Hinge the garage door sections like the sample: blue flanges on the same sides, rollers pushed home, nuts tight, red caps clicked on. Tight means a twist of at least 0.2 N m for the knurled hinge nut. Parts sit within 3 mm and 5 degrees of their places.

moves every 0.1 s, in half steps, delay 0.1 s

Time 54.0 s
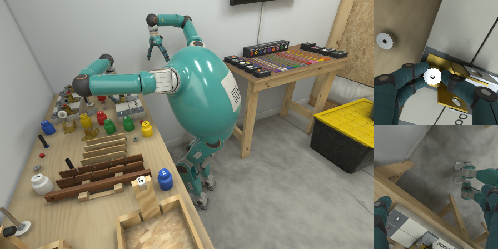C535 R446595589500600500592500460126t500425646i512574647m488574647e496550642 L388631520501600500576500565014t500514644i512483646m488482646e388577445

L500498500500514500500
L500500500500528500500
L500500500500534500500t500471482i500524489m500526488
L500498500500534500500t500468479i500527487m500529486
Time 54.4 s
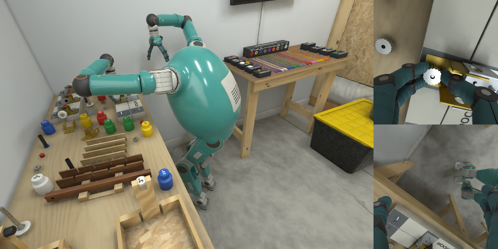C535 R446595588500600500592500460126t500425646i512574647m488574647e496550642 L388631520501600499587500550014t500514644i512483646m488482646e387577446

L498498499500534500500t500465476i500530485m500532484
L498500499500534500500t500463474i500531484m500533483
L498500499500526500500
L498498499500518500500
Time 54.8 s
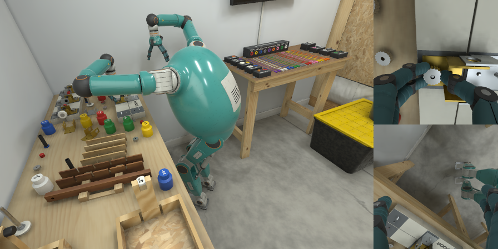C535 R446595589500600500592500460126t500425646i512574647m488574647e496550642 L388631520501600499595500532014t500514644i512484646m488483646e387578446

L498498499501514498500
L497500501501512498500
L497498501500512500500
L497498501500514500500
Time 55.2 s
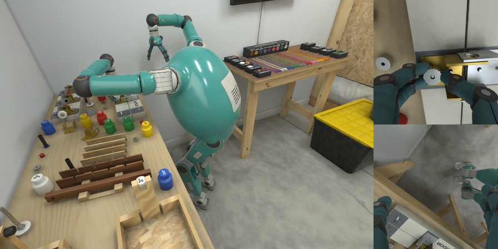C535 R446595588500600500592500460126t500425646i512574647m488574647e496550642 L388631520501600499597499522013t500514644i512484646m488483646e387578446

L500500500500496500500
hold
hold
hold
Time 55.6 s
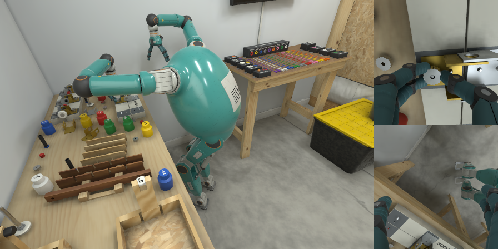C535 R446595589500600500592500460126t500425646i512574647m488574647e496550642 L388631520501600499597499525017t500516644i512482646m488481646e387578446

hold
Lt500476487i500519492m500521491
Lt500496498i500504499m500504499
Lt500501500i500499500m500499500
Lt500502500i500498500m500498500
Lt500503500i500497500m500497500
Lt500507500i500494500m500494500
Lt500518500i500484500m500484500
Lt500529500i500475500m500476500
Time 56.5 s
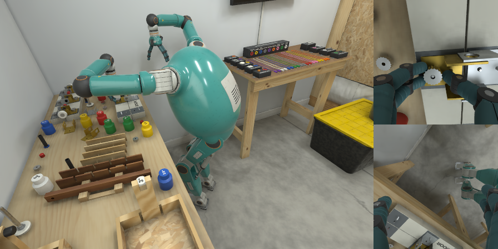C535 R446595588500600500592500460126t500425646i512574647m488574647e496550642 L388631520501600499597500525032t500521643i512473646m488471647e387578446

Lt500533500i500481500m500483500
Lt500534500i500489500
Lt500511500i500497500
Lt500496501
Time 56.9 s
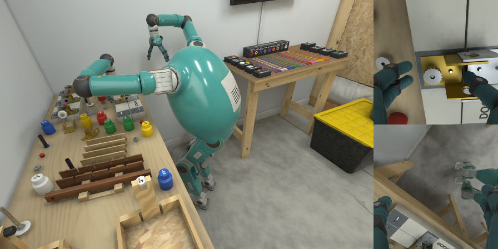C535 R446595589500600500592500460126t500425646i512574647m488574647e496550642 L388631520501600499597499525078t500553644i512458646m488458647e387578446

Lt500491502
Lt500493501
L500486500
L500452500500494500500
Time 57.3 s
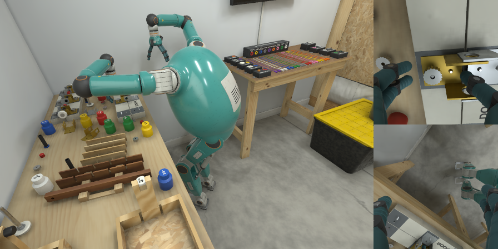C535 R446595589500600500592500460126t500425646i512574647m488574647e496550642 L388629520501600499597499526069t500544645i512458647m488458647e387578446

L500424500500480500500t500499500
L500414500500458500500
L500418500500440500500
L496416498500432500500
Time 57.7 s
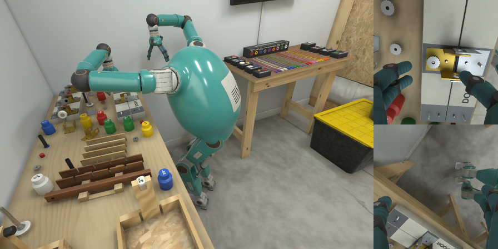C535 R446595589500600500592500460126t500425646i512574647m488574647e496550642 L388613520501600499586499551069t500543645i512458647m488458647e388570447

L494418498500432500500e508450506
L493418497500432500500e519432501
L489420495500432500500e520434499
L483420493500432500500e523434503
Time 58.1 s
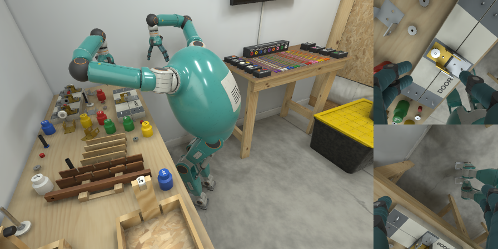C535 R446595589500600500592500460126t500425646i512574647m488574647e496550642 L386596519501600500550500587068t500543645i512458647m488458647e391557447

L474424489499434502500e523440501
L463432485499434502500e521452502
L449446481500432500500e520460499
L434472475500432500500e512478498
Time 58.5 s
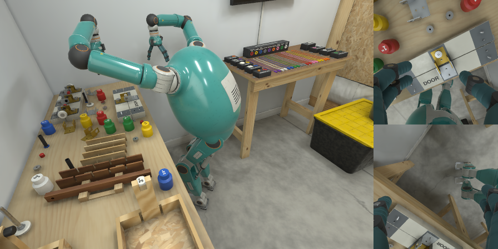C535 R446595589500600500592500460126t500425646i512574647m488574647e496550642 L379581516501600500502500600068t500543645i512458647m488458647e396546447

L425488471499432502500e504492500
L423500471499432502500e499502502
L425508471499434502500e496506505
L429522473499434502500e494510504
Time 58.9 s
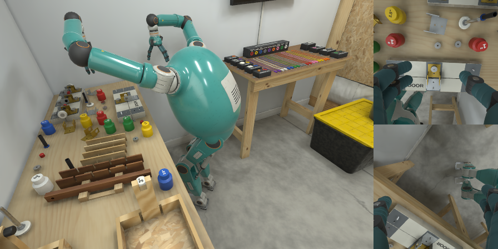C535 R446595589500600500592500460126t500425646i512574647m488574647e496550642 L360581509500600500447500585068t500543645i512458647m488458647e396546448

L436538476500432500500e493514501
L449554481502432501500
L462568487501434503500
L474576489499434502500
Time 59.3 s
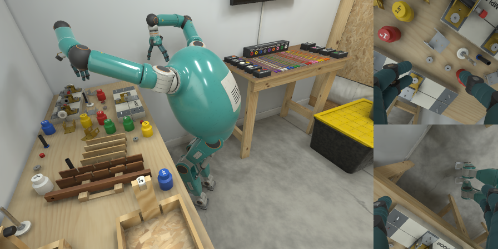C535 R446595589500600500592500460126t500425646i512574647m488574647e496550642 L351591506500600500415500553068t500543645i512458647m488458647e394550447

L483578495499434502500
L488582497500432500500
L494580498502432501500
L496580498502432501500
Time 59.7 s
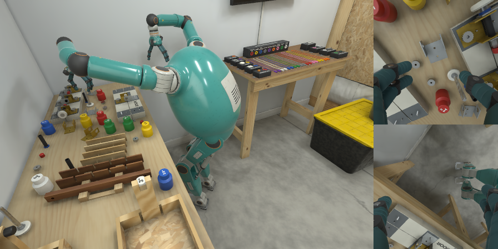C535 R446595589500600500592500460126t500425646i512574647m488574647e496550642 L348611505499600500400499500068t500543645i512458647m488458647e392556445

L498580499500434500500
L498576499500442500500
L500560500500458500500
L500532500500478500500
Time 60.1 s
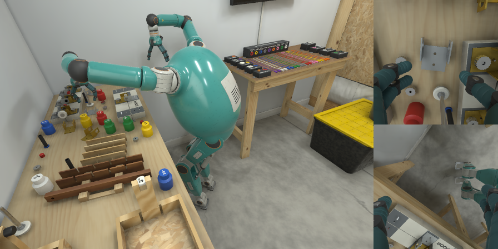C535 R446595589500600500592500460126t500425646i512574647m488574647e496550642 L348625505500600499407500463068t500543645i512458647m488458647e391561444

hold
L500500500
hold
L500506500
L501522498
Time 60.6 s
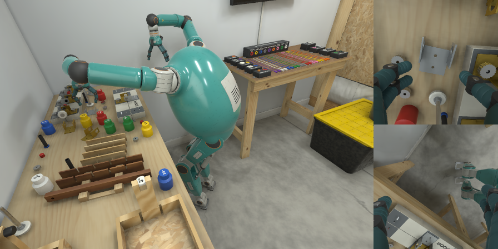C535 R446595589500600500592500460126t500425646i512574647m488574647e496550642 L348626505500600499407499462068t500543645i512458647m488458647e391562444

L501536498
L500538500502502501500
L500536500
L498532499
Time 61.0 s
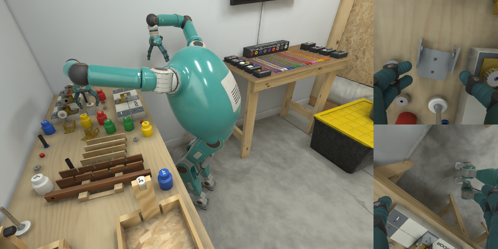C535 R446595589500600500592500460126t500425646i512574647m488574647e496550642 L348634505499600500407500463068t500543645i512458647m488458647e390565443

L500526500
L500514500
hold
hold
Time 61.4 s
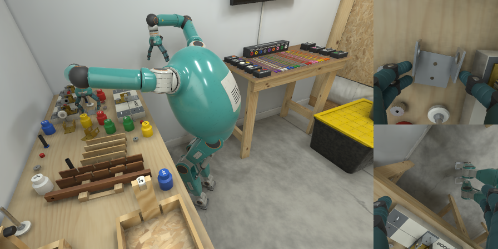C535 R446595589500600500592500460126t500425646i512574647m488574647e496550642 L348637505499600500407499463068t500543645i512458647m488458647e390567443

Lt500497500i500503500m500503500
Lt500489500i500511500m500511500
Lt500488500i500512500m500512500
Lt500497500i500502500m500502500
Lt500495499i500504499m500502499
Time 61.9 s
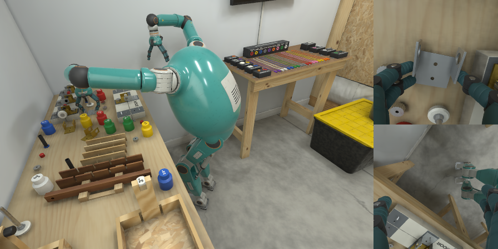C535 R446595589500600500592500460126t500425646i512574647m488574647e496550642 L348637505499600500407500463054t500536646i512464647m488467647e390566443

Lt500488497i500510498m500505498
L500498500t500485497i500512498m500509498
L500470500501504498500t500483496i500516497m500511498
L501436503501512498500i500518497m500509499
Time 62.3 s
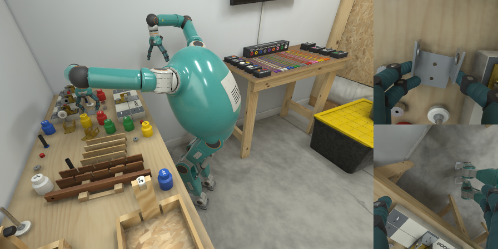C535 R446595589500600500592500460126t500425646i512574647m488574647e496550642 L348633505500600501406500465047t500532645i512462647m488475645e390566443

L513414521500528500500t500485497i500520497
L530412543499546502500i500521497m500504500
L547436569500556500500
L559470587498556499500e498478553
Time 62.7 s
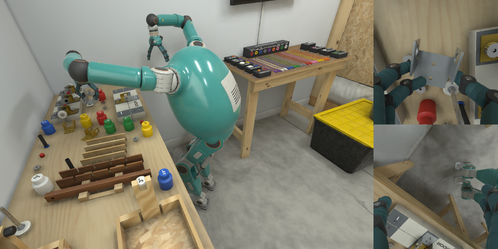C535 R446595588500600500592500460126t500425646i512574647m488574647e496550642 L354618513500600501400500493044t500532645i512461647m488480644e391560447

L566492596498558499500
L567498599500558500500
L566504596500556500500
L568500597500558500500
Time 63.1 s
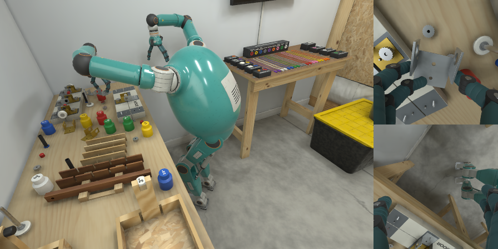C535 R446595589500600500592500460126t500425646i512574647m488574647e496550642 L368618534500600500407500536044t500532645i512461647m488480644e390558462

L566500596500558500500
L566500596500556500500
L563502593501554498500
L561504588503552499500
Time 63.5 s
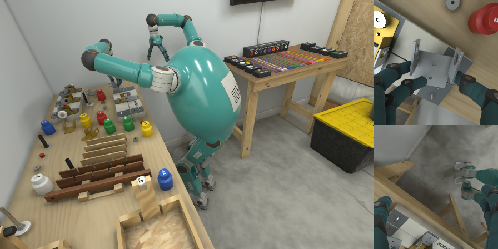C535 R446595589500600500592500460126t500425646i512574647m488574647e496550642 L382618554500600499430501571044t500532645i512461647m488480644e391560480

L551512571502542501500
L534522549502530501500
L517520527500516500500
L505510509
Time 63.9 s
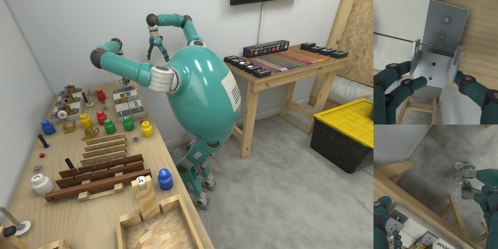C535 R446595589500600500592500460126t500425646i512574647m488574647e496550642 L391622566500600500449500586044t500532645i512461647m488480644e394562491

hold
Li500523496
hold
L496502498
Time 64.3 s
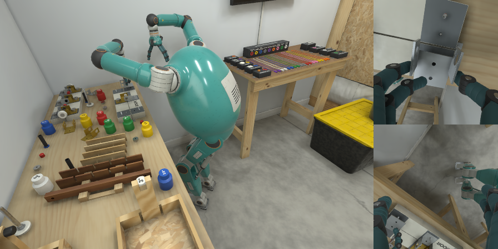C535 R446595588500600500592500460126t500425646i512574647m488574647e496550642 L391622566500600500449500586044t500532645i512461647m488480644e394563491

L494506500499500497500
L493508501497498497500
L496508500
L497508501
